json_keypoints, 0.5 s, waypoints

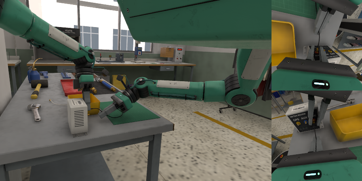R 546 -49 27, 17 85 -50, 98 -20 -2, 1. L 562 8 61, -35 8 -93, -92 18 36, 18. Base. Camera -74 249 296, 78 -58 -23, -59 -81 5
{"right": {"points": [526.4, -151.2, 86.0, 536.0, -46.8, 26.7, 556.5, -51.0, 26.3]}, "left": {"points": [603.7, -1.7, 172.6, 544.1, 11.0, 67.5, 579.3, 4.2, 53.7]}, "base": [0.0, 0.0, 0.000]}

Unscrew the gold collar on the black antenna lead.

{"right": {"points": [526.3, -151.8, 86.0, 536.2, -47.4, 26.8, 555.8, -51.4, 26.5]}, "left": {"points": [628.0, -6.4, 160.0, 553.6, 8.2, 66.5, 569.8, 5.1, 55.2]}, "base": [-0.1, 0.0, 0.000]}
